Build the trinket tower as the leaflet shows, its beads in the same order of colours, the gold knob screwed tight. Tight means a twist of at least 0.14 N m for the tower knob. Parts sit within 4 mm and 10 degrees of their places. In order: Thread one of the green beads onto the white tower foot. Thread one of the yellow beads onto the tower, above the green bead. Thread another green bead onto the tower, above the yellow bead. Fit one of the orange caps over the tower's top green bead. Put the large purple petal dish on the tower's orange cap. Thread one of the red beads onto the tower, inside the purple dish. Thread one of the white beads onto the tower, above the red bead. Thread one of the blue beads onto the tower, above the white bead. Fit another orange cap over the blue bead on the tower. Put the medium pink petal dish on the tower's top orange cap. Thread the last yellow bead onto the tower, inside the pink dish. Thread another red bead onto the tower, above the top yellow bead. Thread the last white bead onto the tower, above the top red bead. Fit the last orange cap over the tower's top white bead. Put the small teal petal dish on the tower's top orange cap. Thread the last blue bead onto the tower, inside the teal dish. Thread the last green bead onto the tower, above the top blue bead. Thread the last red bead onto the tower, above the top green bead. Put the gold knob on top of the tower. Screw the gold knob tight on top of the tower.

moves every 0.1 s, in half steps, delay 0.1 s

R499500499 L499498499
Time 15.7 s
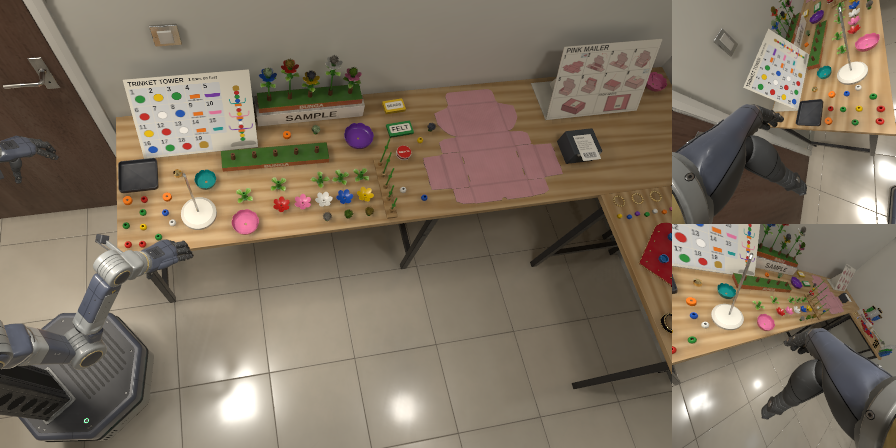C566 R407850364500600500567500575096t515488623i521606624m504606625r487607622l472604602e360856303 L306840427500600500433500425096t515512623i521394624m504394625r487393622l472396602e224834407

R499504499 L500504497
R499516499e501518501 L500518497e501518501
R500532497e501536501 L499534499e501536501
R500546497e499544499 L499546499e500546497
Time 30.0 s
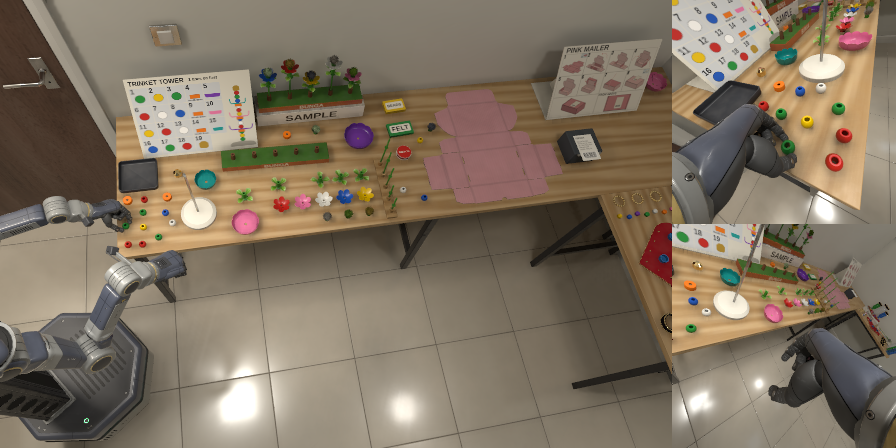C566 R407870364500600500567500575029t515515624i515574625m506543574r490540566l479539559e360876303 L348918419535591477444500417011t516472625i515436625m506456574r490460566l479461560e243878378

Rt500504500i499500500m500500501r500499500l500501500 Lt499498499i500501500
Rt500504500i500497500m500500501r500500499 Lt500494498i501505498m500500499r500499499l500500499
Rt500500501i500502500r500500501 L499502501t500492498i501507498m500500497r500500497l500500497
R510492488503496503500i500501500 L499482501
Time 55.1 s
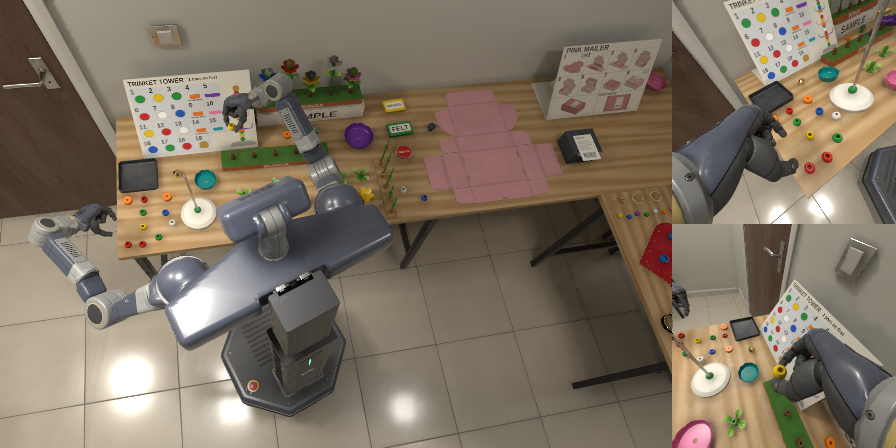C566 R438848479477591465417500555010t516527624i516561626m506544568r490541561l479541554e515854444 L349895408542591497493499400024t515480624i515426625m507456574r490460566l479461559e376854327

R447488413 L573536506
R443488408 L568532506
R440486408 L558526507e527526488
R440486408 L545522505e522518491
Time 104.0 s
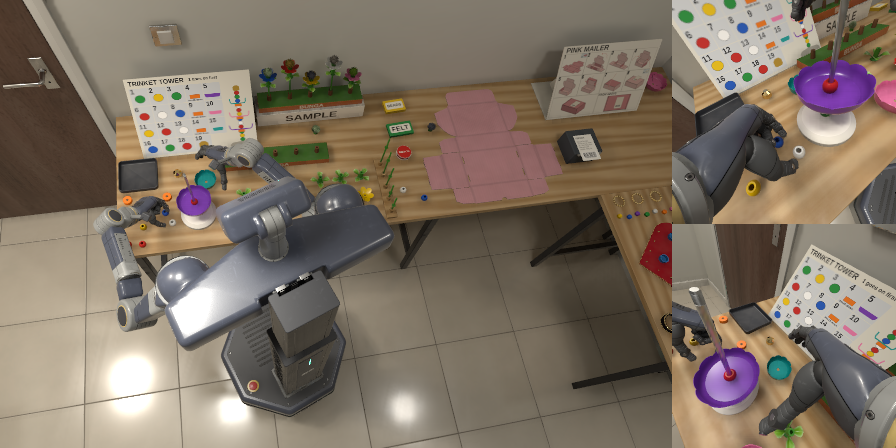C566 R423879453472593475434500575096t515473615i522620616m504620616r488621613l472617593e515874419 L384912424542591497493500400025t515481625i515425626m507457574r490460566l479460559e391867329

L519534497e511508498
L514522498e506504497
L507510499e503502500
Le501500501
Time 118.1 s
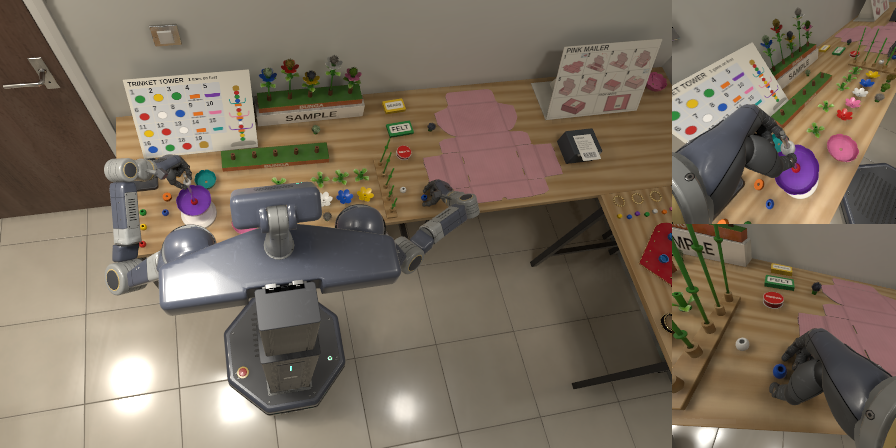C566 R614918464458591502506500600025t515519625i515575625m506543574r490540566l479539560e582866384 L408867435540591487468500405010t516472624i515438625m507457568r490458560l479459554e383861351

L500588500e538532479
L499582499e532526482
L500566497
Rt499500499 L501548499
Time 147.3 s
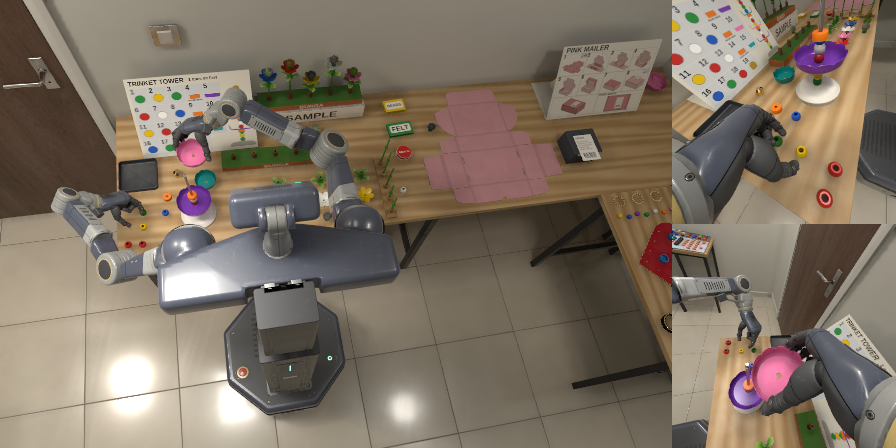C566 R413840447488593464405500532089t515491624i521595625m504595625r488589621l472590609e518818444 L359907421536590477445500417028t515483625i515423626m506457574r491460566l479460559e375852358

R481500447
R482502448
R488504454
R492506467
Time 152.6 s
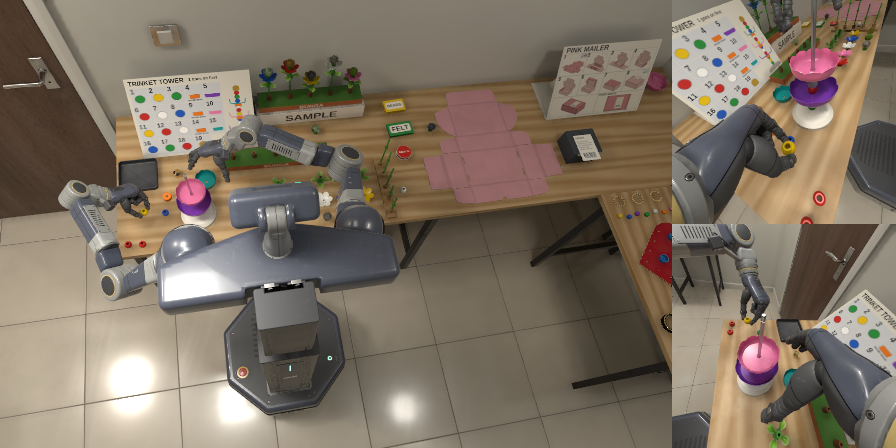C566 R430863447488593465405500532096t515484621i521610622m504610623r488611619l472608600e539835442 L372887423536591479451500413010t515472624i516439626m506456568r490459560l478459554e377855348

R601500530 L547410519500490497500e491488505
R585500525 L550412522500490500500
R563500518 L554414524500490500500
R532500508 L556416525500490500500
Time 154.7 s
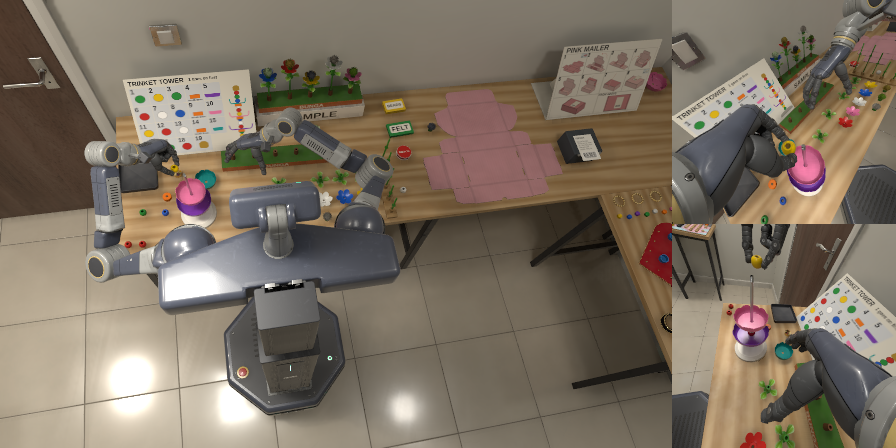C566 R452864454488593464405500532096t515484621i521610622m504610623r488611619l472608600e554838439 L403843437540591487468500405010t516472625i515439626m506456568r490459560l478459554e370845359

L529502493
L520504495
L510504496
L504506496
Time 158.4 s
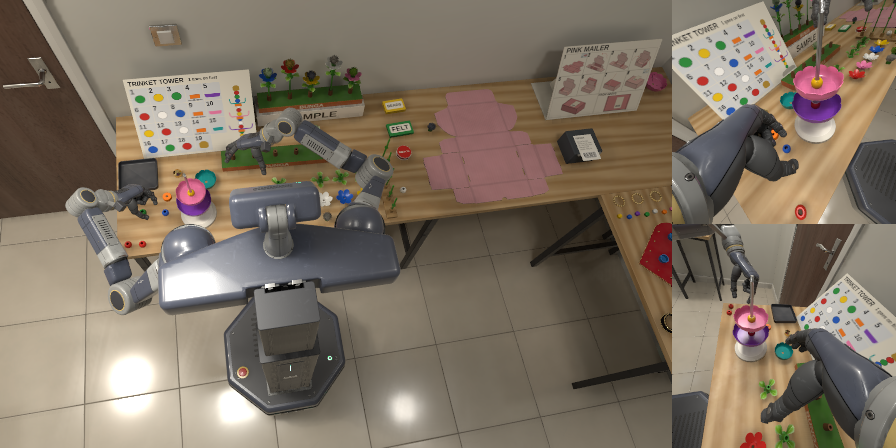C566 R452864454488593464405500532096t515484621i521610622m504610623r488611619l472608600e554838439 L372890418540590486467500406025t515481625i515426626m506456574r490459565l479461560e383860340

L431548455e489486497
L438544459e487486501
L446538465500498503500e486486505
L457530471e487486507
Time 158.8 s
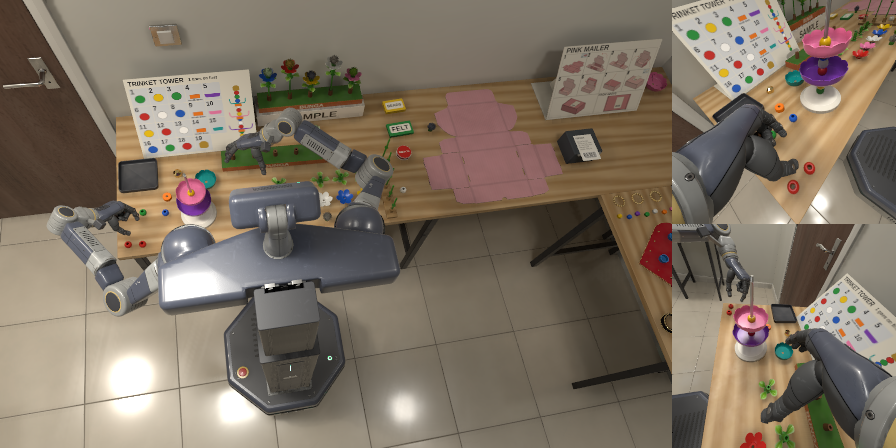C566 R452864454488593464405500532096t515484621i521610622m504610623r488611619l472608600e554838439 L356901408540590486468500405025t515481625i515426626m506456574r490459565l479461560e380857339

L466524477e487488509
L475518482e487490509
L482512486500500500500
L486508488
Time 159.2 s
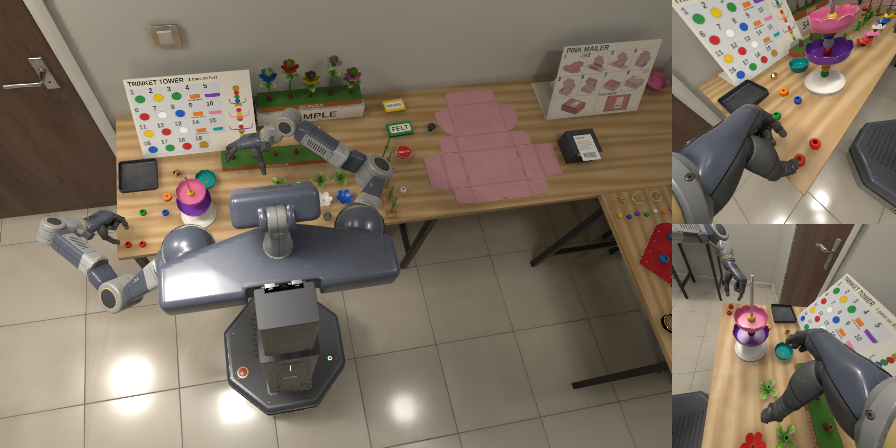C566 R452864454488593464405500532096t515484621i521610622m504610623r488611619l472608600e554838439 L350906404540591486468500405025t515481625i515426626m506456574r490459565l479461560e378855341

L492506491
L496504496
hold
hold
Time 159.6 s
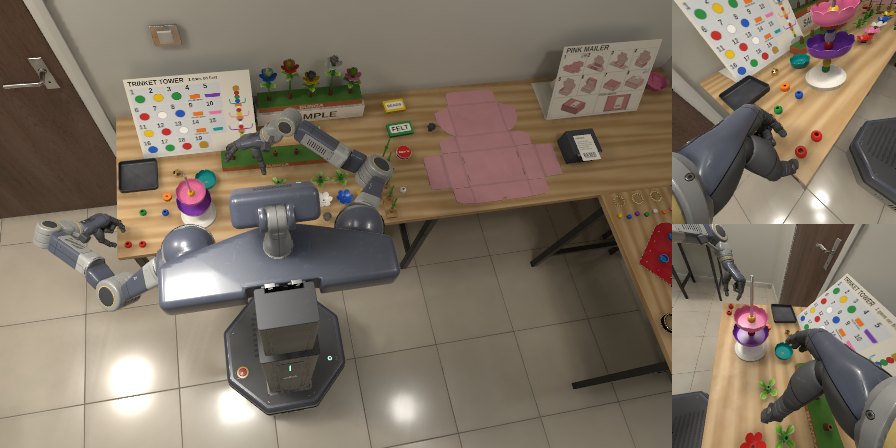C566 R452864454488593464405500532096t515484621i521610622m504610623r488611619l472608600e554838439 L348907403540591487468500405025t515481625i515426626m506456574r490459565l479461560e377854342

hold
L509514495
L515530492
L520540492
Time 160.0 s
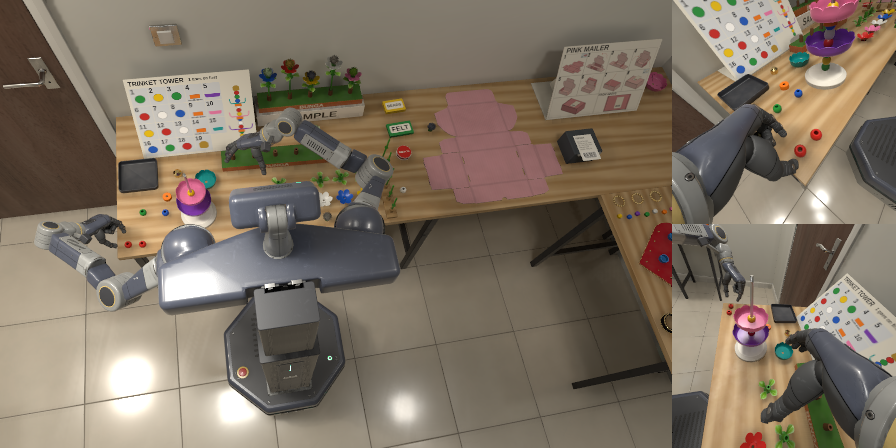C566 R452864454488593464405500532096t515484621i521610622m504610623r488611619l472608600e554838439 L349911402540590486468500405025t515481625i515426626m506456574r490459565l479461560e379856341

L520540492
L517532492
L512522495
hold
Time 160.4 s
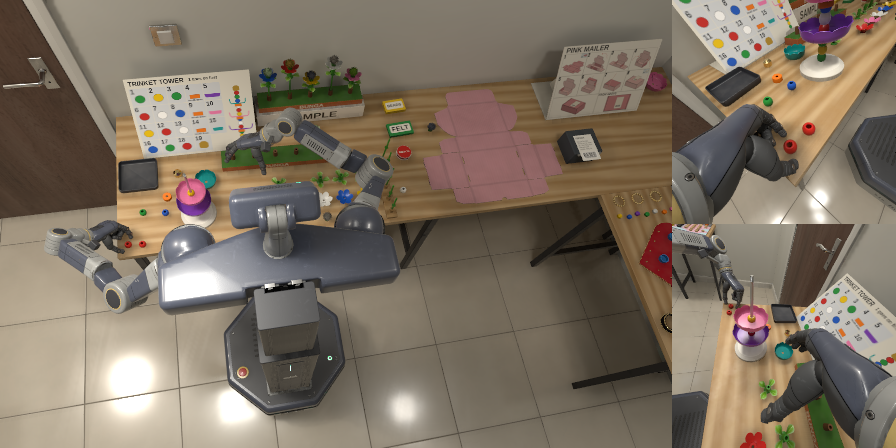C566 R452864454488593464405500532096t515484621i521610622m504610623r488611619l472608600e554838439 L353918401540590486468500405025t515481625i515426626m506456574r490459565l479461560e381859341

L504502499
hold
Lt500499499
hold
Ri499500500m500493501r500499500 Lt499499499i499500499
Rt500502501i497498501m500467496r500478502l501492504 Lt499500500
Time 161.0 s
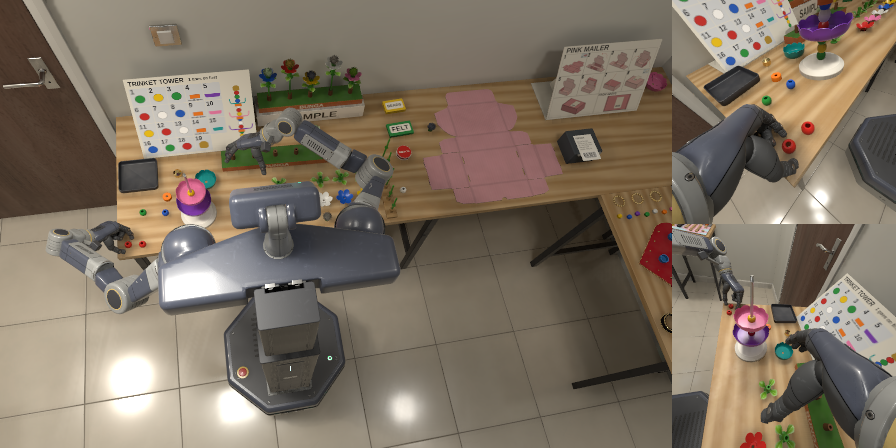C566 R452864454488593464405500532096t515484621i520610622m504605624r488609620l472608600e554838439 L353918401540591487468500405024t515481624i515426625m506456574r490459565l479461560e382859341

Rt501503501i496497501m501444477r501445489l502466507
Rt501504502i496496502m502448459r502435459l506437487
Rt500503501m502470458r502457449l506444462
Rr501486464l502470456
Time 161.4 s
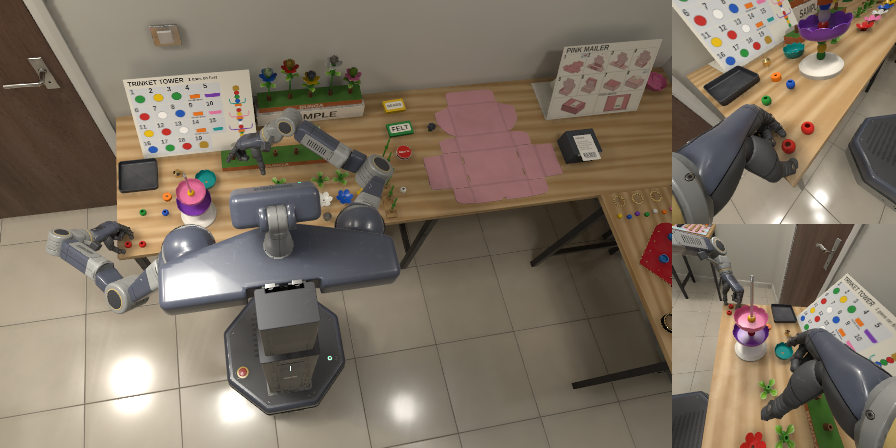C566 R452864454488593464405500532074t515487623i516606624m506546585r489541583l477545588e554838439 L353918401540591486468500405024t515480624i515426625m506456574r490459565l479461560e382859341

Ri499500500 Lt500501501
Rm500499497 Li500500501
Rr501500498
Rr501500498l501500498
Rr500500498 L503502497t499501500
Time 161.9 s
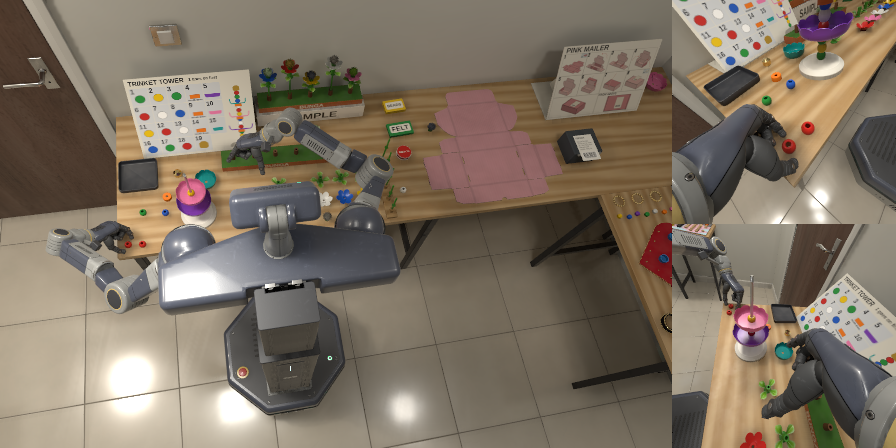C566 R452864454488593464405500532072t515488623i515606624m506544575r490540568l479539560e554838439 L353918401540591486468500405024t515480625i515426626m506456574r490459565l479461560e382859341

Rr500500498
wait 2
Lt499502500
hold
Rt500506502i500498501 Lt499498500i500504499
Rt500516502i500489502 Lt499495500i500506500
Rt500516501i500489502
Rt500511500i500489500 Lt499495500i500505500
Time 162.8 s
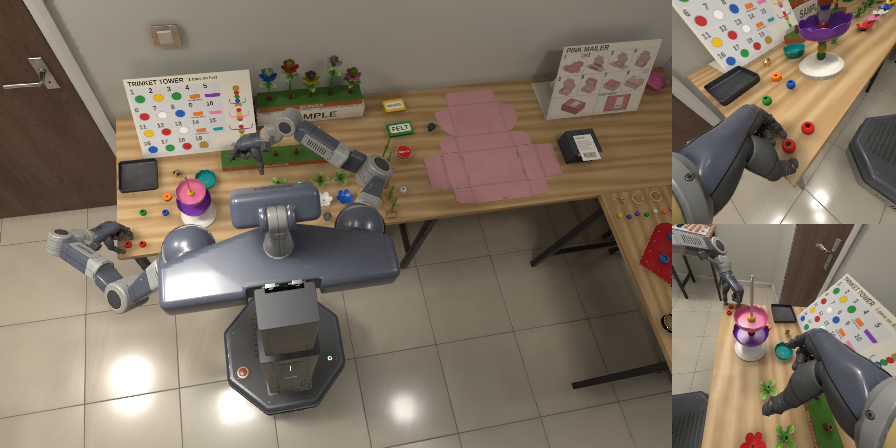C566 R452864454488593464405500532057t515499625i515597626m506544575r490540567l479539560e554838439 L353918401540591486468500405021t515479625i515430626m506456574r490459565l479461560e382859341

Rt500509499 Lt499494500i500506500
Rt500513500i500498498 Lt499494500i500507500
Rt500513500i500493499 Li500506500
Rt500504500i500488500 Lt500493499i501507499
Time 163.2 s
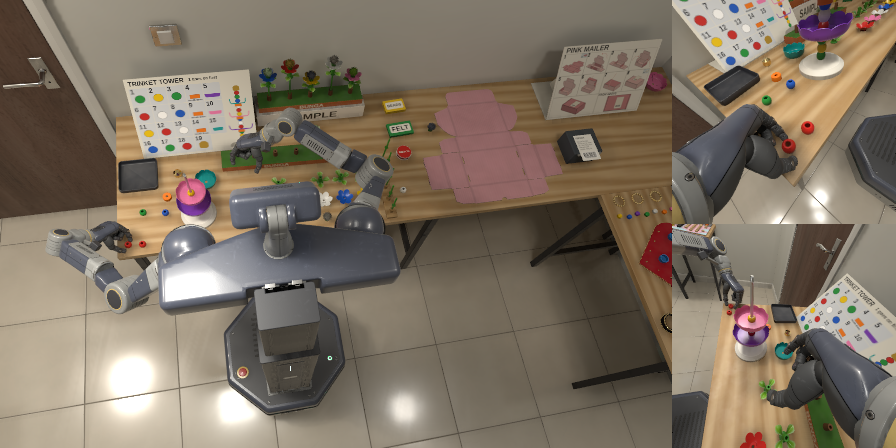C566 R452864454488593464405500532038t515513624i515590625m506544575r490540567l479539560e554838439 L353918401540591486468500405014t516475625i515435626m506456574r490459565l479461560e382859341

Rt500502500i500488500 Lt499493499i501507499
Rt500501500i500495500 Lt499498499i500503499
Ri500495500 Lt499494499i500505499m500500499l500500499
Rt500499500i500498500 Lt499491498i501507498m500500497r500500497l500500497
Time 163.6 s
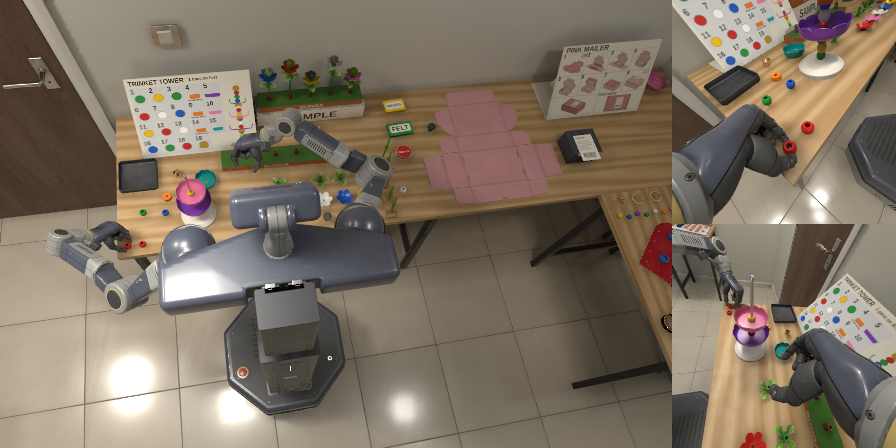C566 R452864454488593464405500532028t515518625i515577625m506544575r490540567l479539560e554838439 L353918401540591486468500405011t516473625i515439626m506456574r490459565l479461559e382859341

Rt500504499i500493499m500500498r500500498l500500499 Ll501500497
Rt500501500i500499500m501500500r500500499l500499500 Lt500490498i501507498m500500497r500500497
Rt500505499i500495499m500500499r500500499l500500499 L503500500m500500497r500500497l501499498
R524494502500504500500t500500501i500502500m500500501r500500501l500500501 L503482500
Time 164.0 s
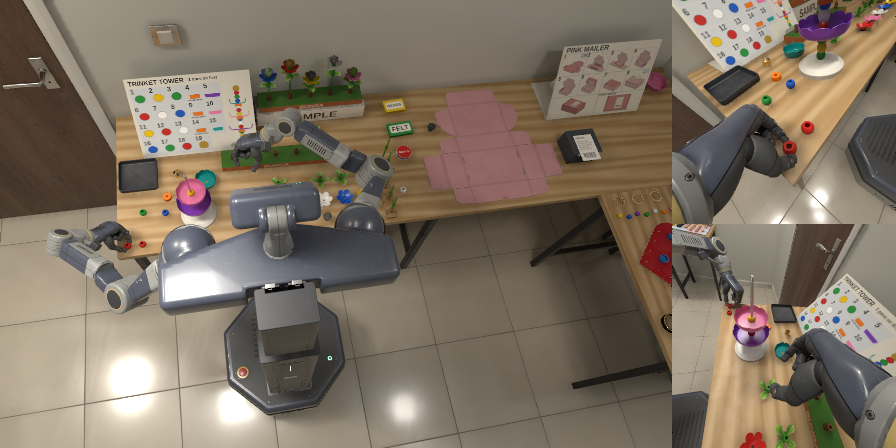C566 R452864454488593464405500532024t515519624i515573625m506543574r490540565l479539559e554838439 L353918401540591486468500405010t516473625i516440625m506456571r490459562l479461556e382859341

R555488507500506500500e544500486 L504456502m500500497r500500497l500500498
R583482508500508500500t500498500e566502477 L511432503t500493498i501505498m500500497l500500498
R601478510499510501500e575504466 L521420511t500494499i501505499r499499499l500499499e498492480
R608476512499512501500e574506459 L532416520e498494486
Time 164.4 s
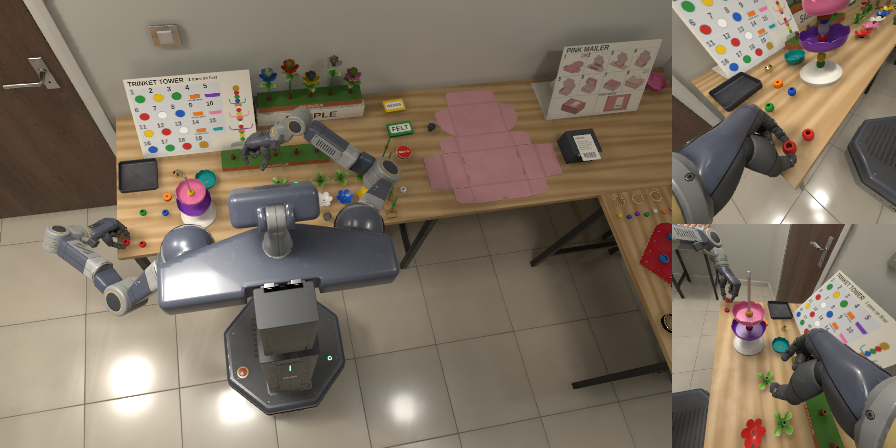C566 R468860456486593465407500538025t515519624i515575625m506543574r490540566l479539560e567839434 L355906403540591486468500405010t516472625i516439626m507456567r490459559l479460554e382858337

R607476513500512500500e568504456 L543416529m500500501r500499501l500500501e500496492
R606478512500512500500e564504455 L549418533r500500501
R606478512500510500500e560502453 L549416533
R607480510497510500500e554500453 L551416535
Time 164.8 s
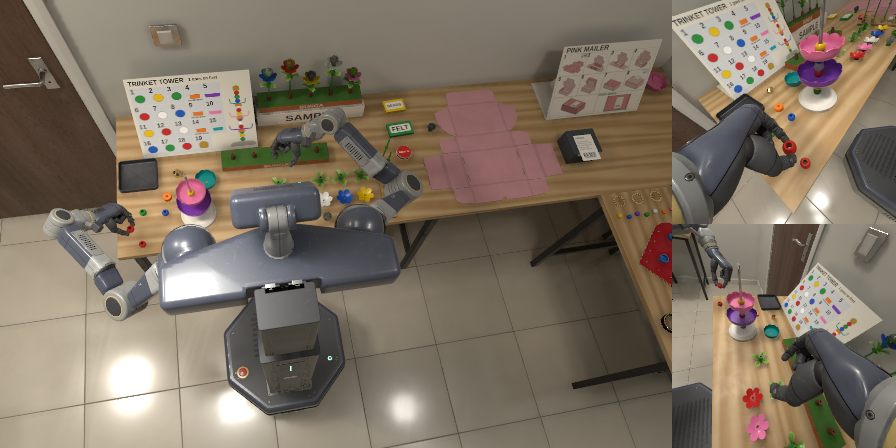C566 R488856458482592466411499545025t515519624i515575625m506543574r490540566l479539560e582840424 L363890409540591486468500405010t516472625i516439626m507456567r490459560l479460554e381857336

R608482512497512500500e549498453 L551416535
R607486513500512500500e545500451 L554418538
R607488513500510500500e539498454 L556422538
R608490512499510499500e533498456 L558426539
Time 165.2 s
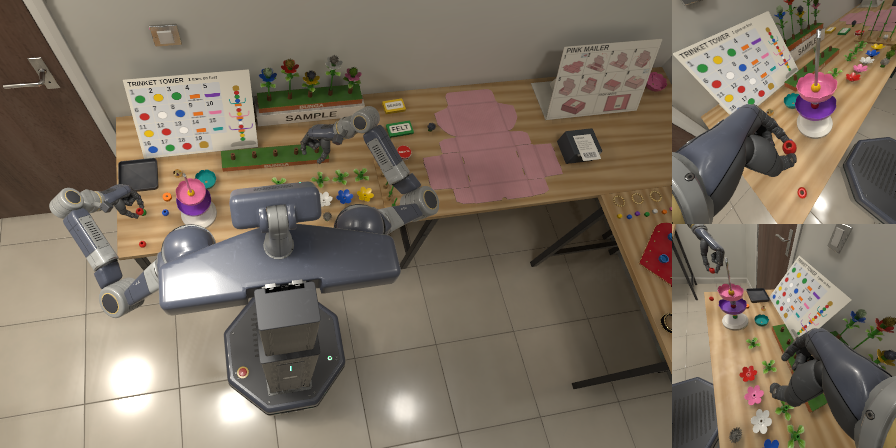C566 R511852462478592468415499553025t515519624i515575625m506543574r490540566l479539560e592840412 L374872417540591486468500405010t516472625i516439626m507456568r490459560l478460555e378855340

R608492512499512499500e529496457 L559428541
R607496513499512501500e527496459 L562430544
R607498513499512501500e524492464 L563434545
R608500512500512500500e520492468 L566438545
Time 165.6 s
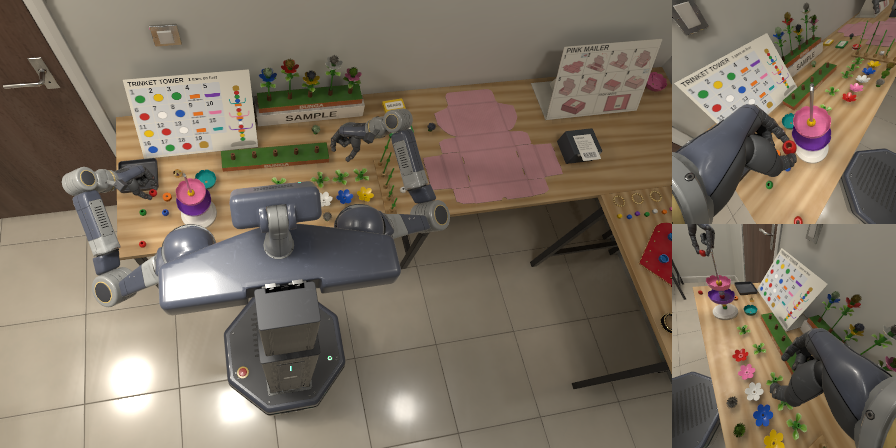C566 R538851465475592469421499561025t515519624i515575625m506543574r490540566l479539560e598840403 L389855428540591486468499405010t516472625i516439626m507456568r490459560l478460555e373850347

R608500512499512499500e517490474 L566440545
R608498512499510499500e516484479 L556450538
R606498512500510500500e516480485 L541462527
R606498512500512500500e515478489 L522478515
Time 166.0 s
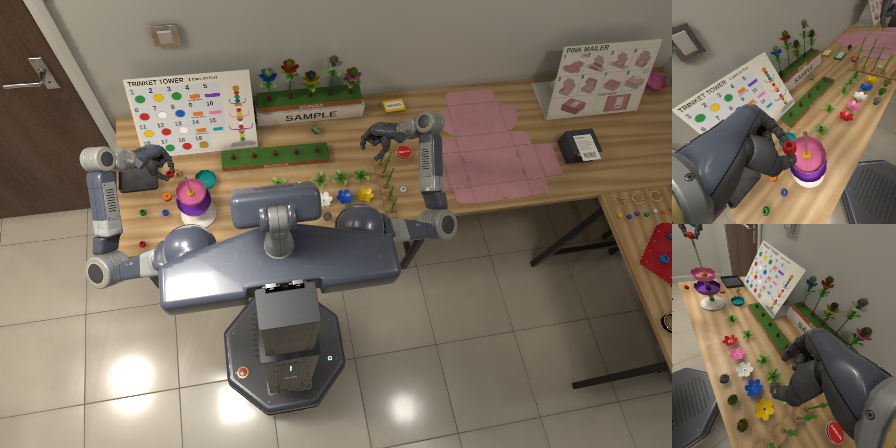C566 R558851468472591471426499567025t515519624i515575625m506543574r490540566l479539560e602837398 L400845436540591486468499405010t516472625i516439626m507456568r490459560l478460555e369844357

R606500512500512500500e512478495
R606506512499512499500e510474502
R604512510499514499500e508476503 Lt501494499
R596532510500514500500e504486504 L500500497
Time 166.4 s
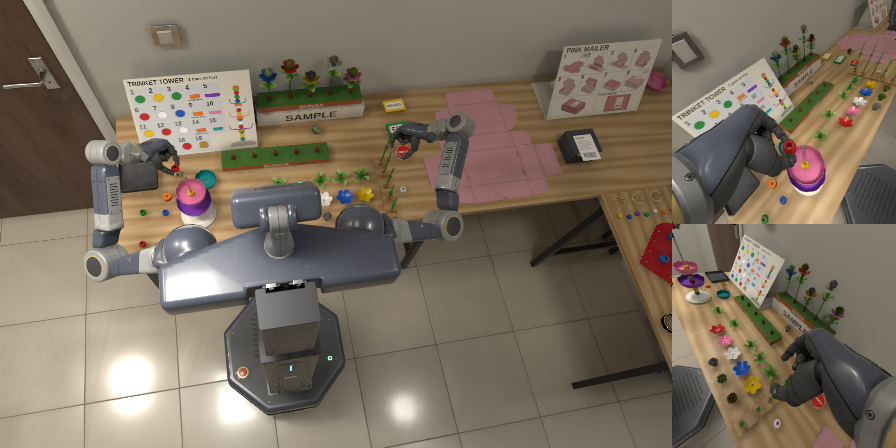C566 R581852471469591473433499574025t515519624i515575625m506543574r490540566l479539560e604832397 L402843437540591486468500405010t516472625i516439626m507456568r490459560l478460555e369843358

R585556509500514500500e498498504
R562578506499516499500e494514500
R538594503499516499500e489530494
R517602501500514500500e486542491
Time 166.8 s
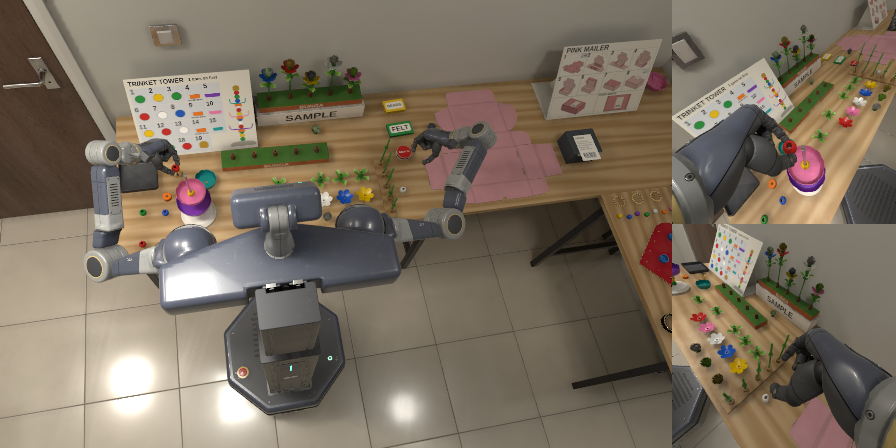C566 R598866473466591476442500581025t515519624i515575625m506543574r490540566l479539560e603834397 L402843437540591486468500405010t516472625i516439626m507456568r490459560l478460555e369843358

R504604499501512499500e482546489
R500600497501510499500e481544491
R500594497500510500500e480536496
R500582497500510500500
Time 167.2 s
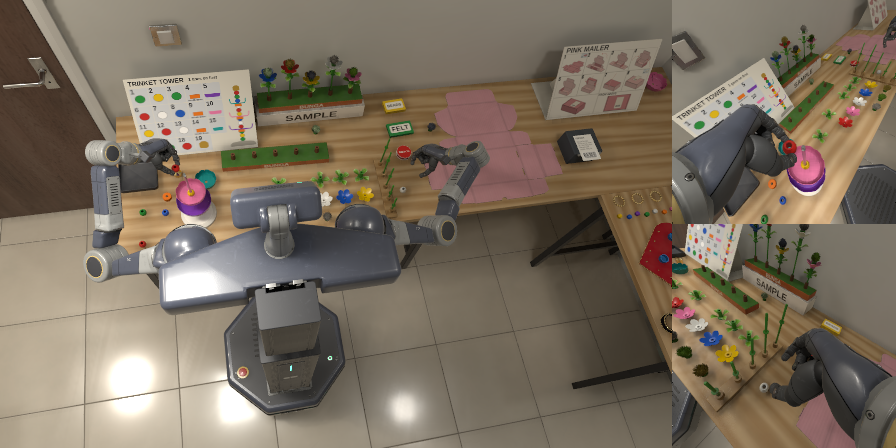C566 R599888473463591479449499586025t515519624i515575625m506543574r490540566l479539560e599844395 L402843437540591486468500405010t516472625i516439626m507456568r490459560l478460555e369843358

R499566499500508500500
R499552499500506500500
R500540497501504499500
R500530497501504499500
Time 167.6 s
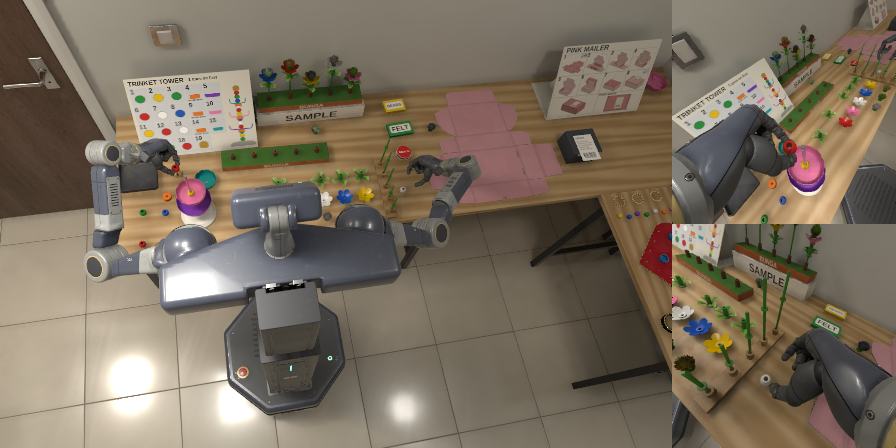C566 R599902474462590480454500589025t515519624i515575625m506543574r490540566l479539560e596848396 L402843437540591486468500405010t516472625i516439626m507456568r490459560l478460555e369843358

R499522499
R499514499
R499508499500502500500
hold
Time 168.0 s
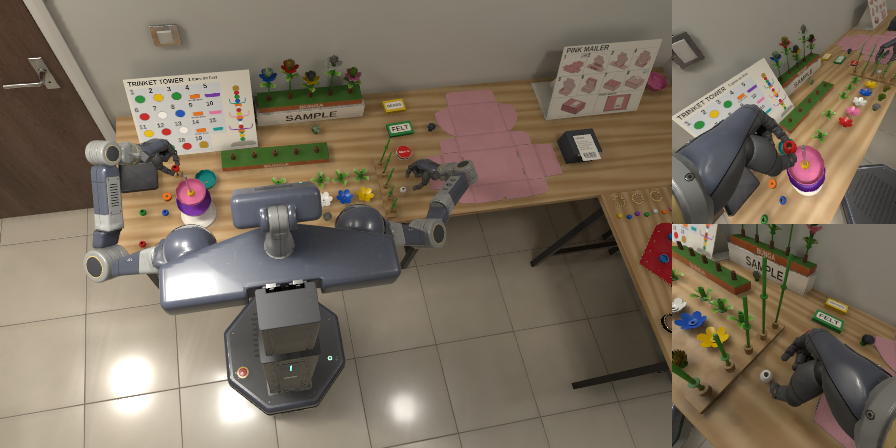C566 R599907474462591481455500589025t515519624i515575625m506543574r490540566l479539560e595849396 L402843437540591486468500405010t516472625i516439626m507456568r490459560l478460555e369843358

R500500497
hold
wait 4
R497496497 L497500497
hold
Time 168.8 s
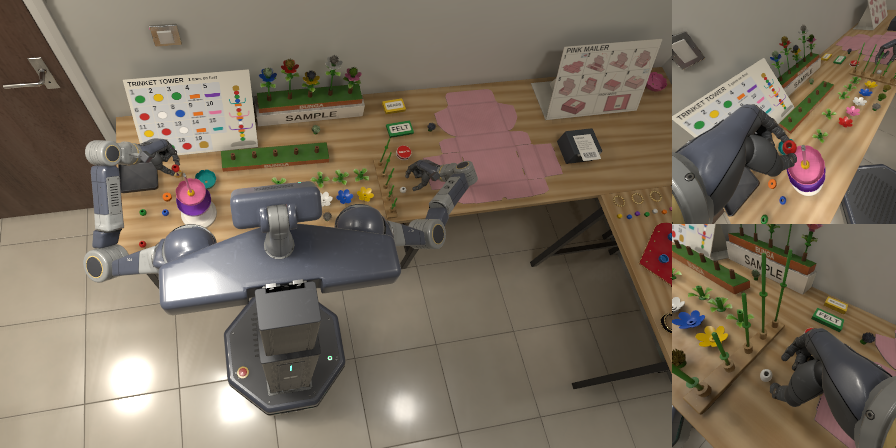C566 R599907473462591482456500590025t515519624i515575625m506543574r490540566l479539560e595849396 L402843437540591486468500405010t516472625i516439626m507456568r490459560l478460555e369843358

hold
hold
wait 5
R493514495 L512500495
R485532492 L523500493
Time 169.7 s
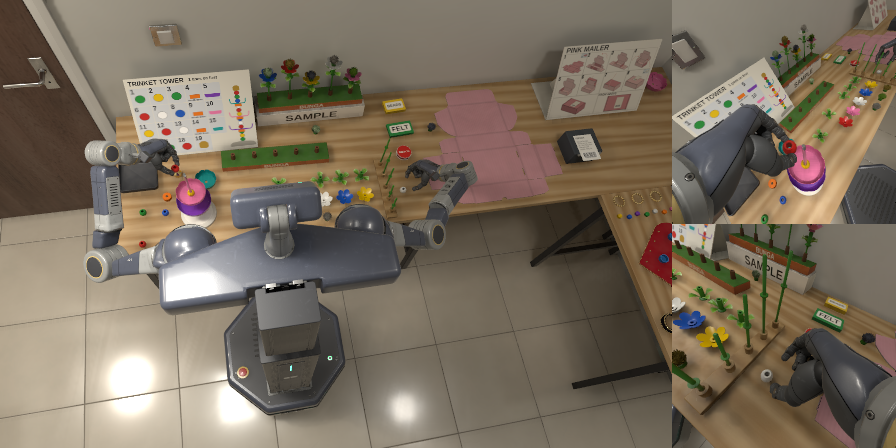C566 R599907473462591482456500590025t515519624i515575625m506543574r490540566l479539560e594850395 L402843437540591486468500405010t516472625i516439626m507456568r490459560l478460555e369843358

R481542491 L526502493
R482540489 L523504493
R485532489 L516506494
R489524491e497504497 L506506495
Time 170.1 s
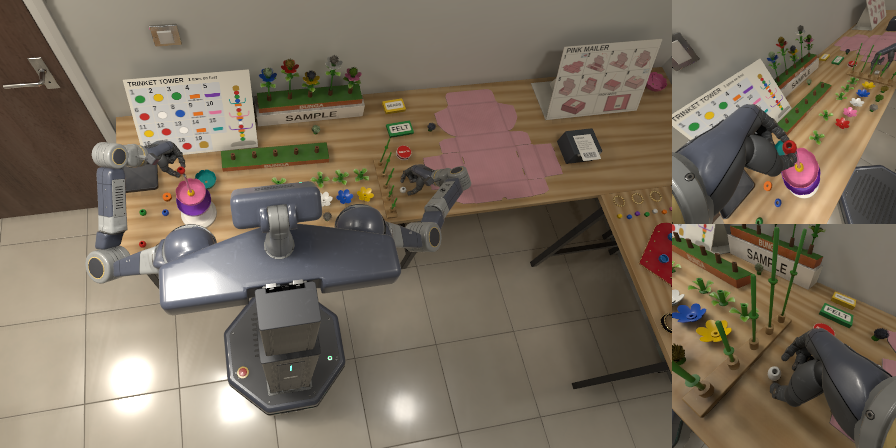C566 R595916472462590482456500590025t515519624i515575625m506543574r490540566l479539560e592854394 L407844436540591486468500405010t516472625i516439626m507456568r490459560l478460555e370845358

Re503498500 L502506496
R499502499 L500506497
L499508499
L500510500
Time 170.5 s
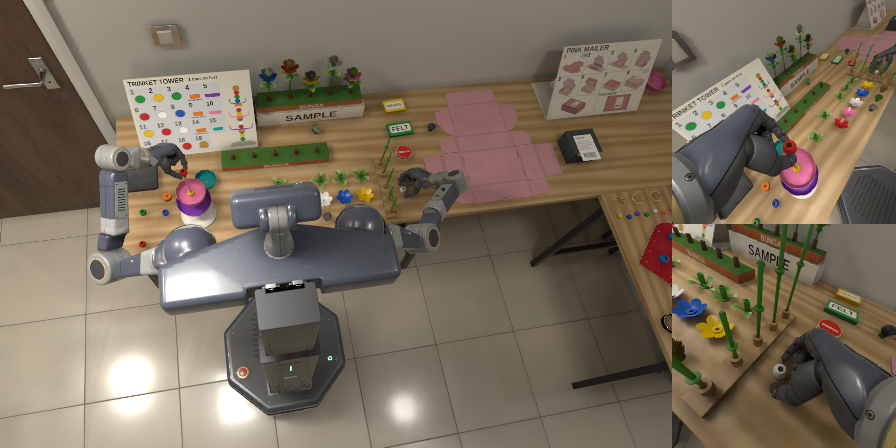C566 R594918471462591482456500590025t515519624i515575625m506543574r490540566l479539560e592854394 L408846435540591486468500405010t516472625i516439626m507456568r490459560l478460555e371846357

Rt500501501 L501514499
L500522497
L499544499
Rt499501500 L499564499e524534478
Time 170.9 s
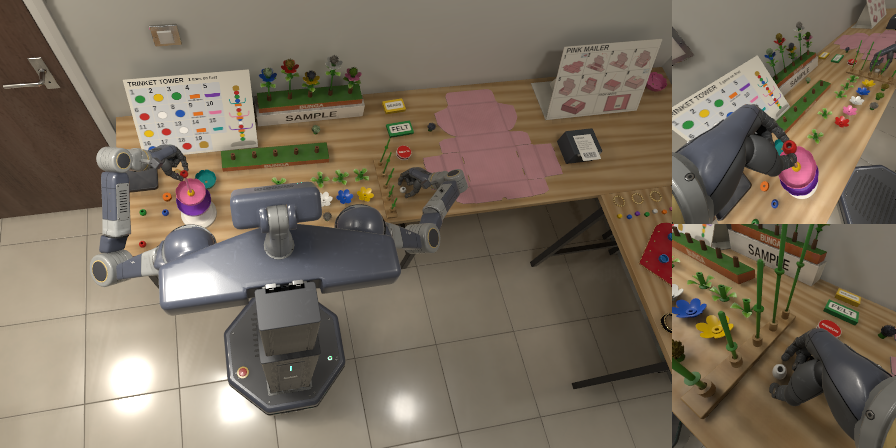C566 R594918471462591482456500590025t515519625i515575625m506543574r490540566l479539560e592854394 L408850436540591486468500405010t516472625i516439626m507456568r490459560l478460555e374850355

L500582497e532542473
L500590497e538544473
L500578500e533538480
L500556500e525526488
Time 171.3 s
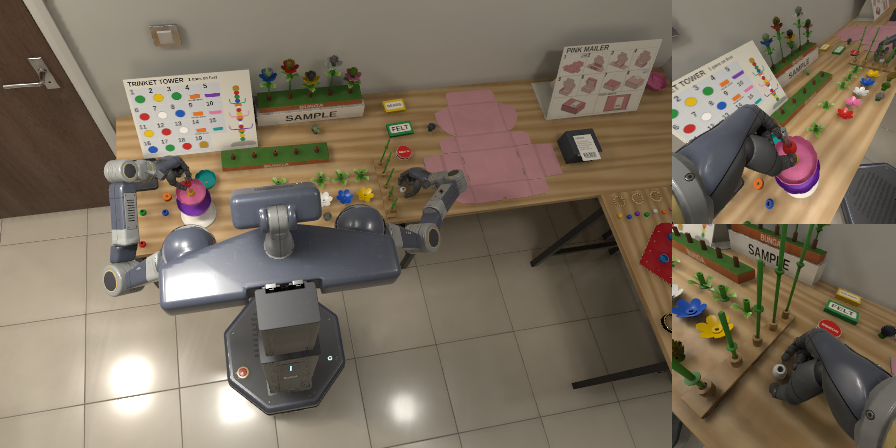C566 R594918471462591481456500590025t515519625i515575625m506543574r490540566l479539560e592854394 L408868435540590486468500405010t516472625i516439626m507456568r490459560l478460555e381859350

L500530497e513514493
hold
hold
L500498500
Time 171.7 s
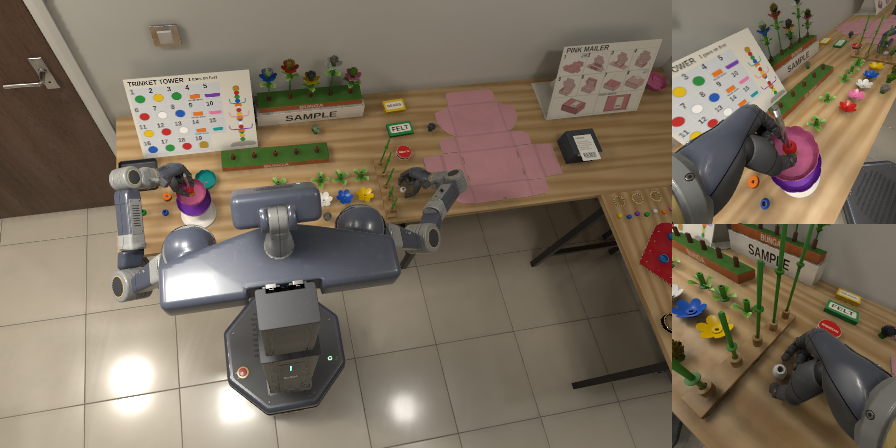C566 R594918471462591481456500590025t515519625i515575625m506543574r490540566l479539560e592854394 L408874435540591486468500405010t516472625i516439626m507456568r490459560l478460555e383861349

Rt499506499i499497500 Lt501496499i500504499
Rt500506500 Lt500499500i500502500
Ri500496501 Lt500501500i500499500
Rt499505500i500496500 Lt500502500i500498500
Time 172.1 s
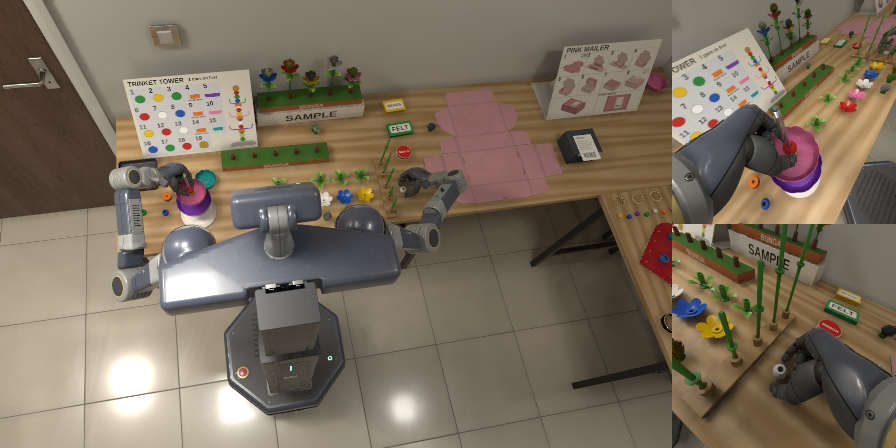C566 R594918471462591481456500590021t516521625i515572625m506543574r490540566l479539560e592854394 L408874436540591486468500405011t516473625i515438626m507456568r490459560l478460555e383861349

Rt499506500i500495500 Lt500503500i500497500
Ri500494500 Lt500504500i500496500
Rt499507499i500495500 Lt500510499i500488499m500500502r500500502l500500502
Rt499508499i500494500 Lt499509499i499487499m500501504r500502503l500501504
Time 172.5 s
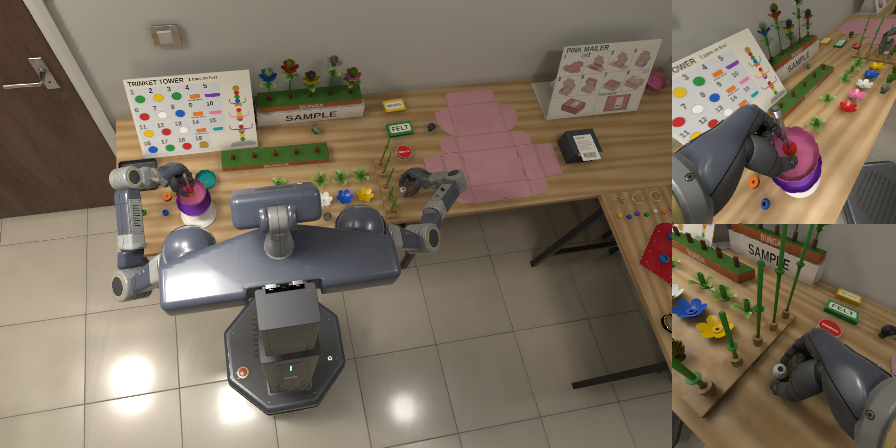C566 R594918471462591481456500590016t516524625i515567626m506543574r490540566l479539560e592854394 L408874436540591486468500405017t516477625i516434626m507456568r490459560l478460555e383861349

Ri501494500 Lt499506499r500502503
Rt499505500i501494500 Lm500500504r500501503
Rt499502499i500497499 Li500499500l501500501
Rt500506498i501493497m500500498r500501498l500500498 Ll501500501
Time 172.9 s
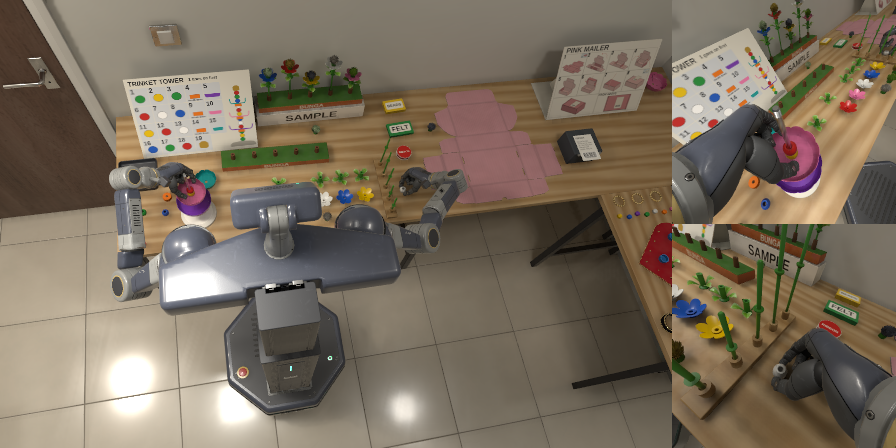C566 R594918471462591482456499590010t516529625i516563626m506543574r490540566l479539560e592854394 L408874436540591486468500405029t515484624i515423625m507457573r490461564l478461558e382861349

Rt500507498i501492497m500500497r500500497l501500497 Lr500499501
Rt500508498m500500497e488510505 Lt500499500r500499501
Rm500500497r500500497l501501497e477518510
Rm500500497r500500497e474522513
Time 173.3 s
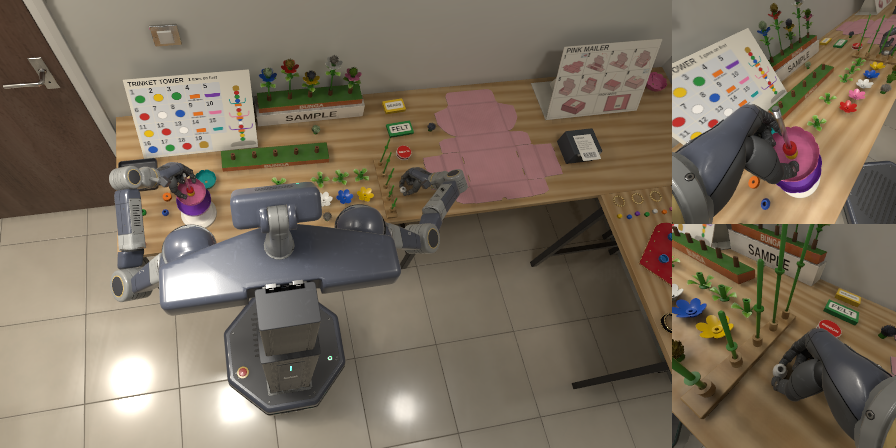C566 R594918471462591482456500590009t516529624i516562625m506544571r490540564l479539557e590856395 L408874436540591486468500405030t515484624i515423625m507456574r490460566l479461559e383861349

Re474520513
Rm500500497r500500497l500500498e474518516
Re474516516
Rm500500497l500500498e475516517
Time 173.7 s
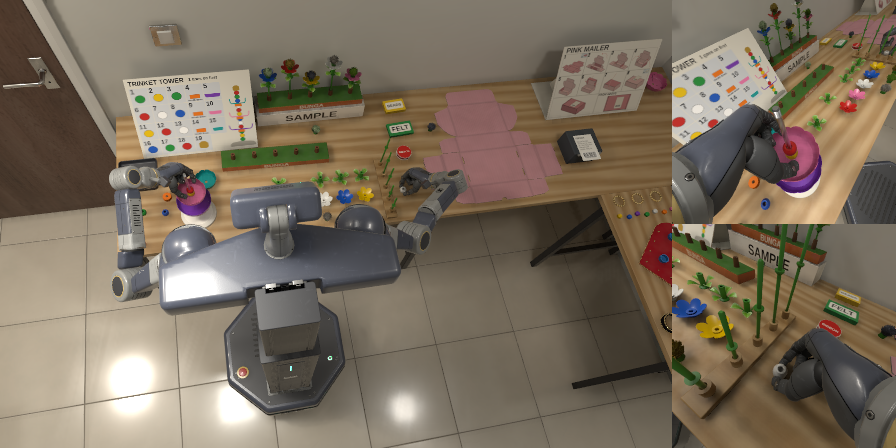C566 R594918471462591482456500590009t516529624i516562625m506544568r491540560l479540554e584860398 L408874436540591486468500405029t515484624i515423625m507456574r490460566l479461559e383861349

Rm500500497r499501498l500501499e474514519
Re475510520
Re476508522
Re475506523
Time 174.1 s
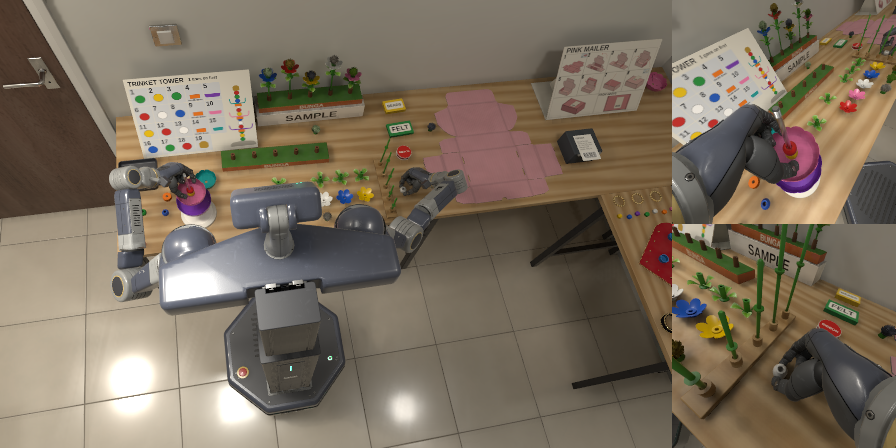C566 R594918471462591482456499590009t516529624i515562625m507544565r490541558l479541553e579862401 L408874436540591486468500405029t515484624i515423625m507456574r490460566l479461559e383861349

Rm500501500r500502499l500500499e476506524
Re478504523
Re478502523
Re478498526
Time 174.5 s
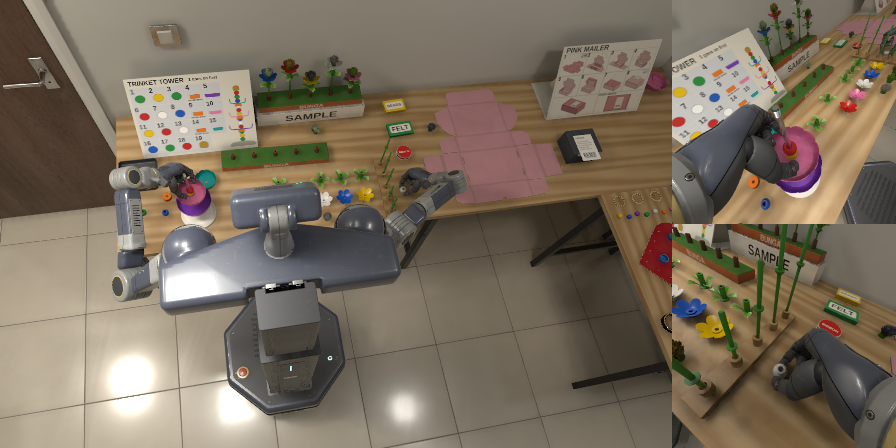C566 R594918471462591482456499590009t516529624i515562625m507545564r490542557l478541552e574863406 L408874436540591486468500405029t515484624i515423625m507456574r490460566l479461559e383861349

Re479496527
Re480496526
Re482494525
R500502497e483492526
